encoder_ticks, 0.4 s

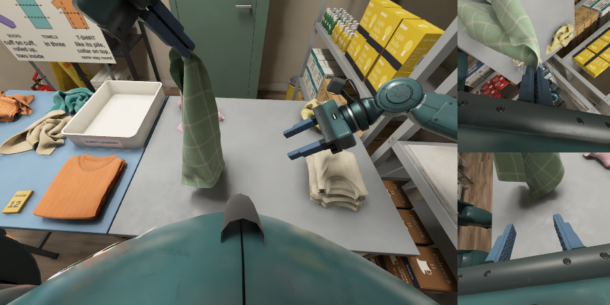R joints 69 63 -76 111 120 -56 -57, 416 -134 1009, -2 77 -64, 100 1 -1, 60. L joints 126 51 -93 116 116 -66 -66, 410 90 1230, 30 -51 -81, 62 -53 57, 2. Torso joints 429. Base. Head 3 51. Camera 105 4 1351, 63 3 -78, 5 -100 0
2831,2768,1188,3309,3415,1409,1394,60,3479,2630,989,3368,3368,1294,1300,2,429,0,0,2048,2082,2630

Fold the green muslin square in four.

2831,2768,1188,3309,3415,1409,1394,60,3477,2615,1029,3337,3381,1295,1238,1,429,0,0,2048,2082,2630
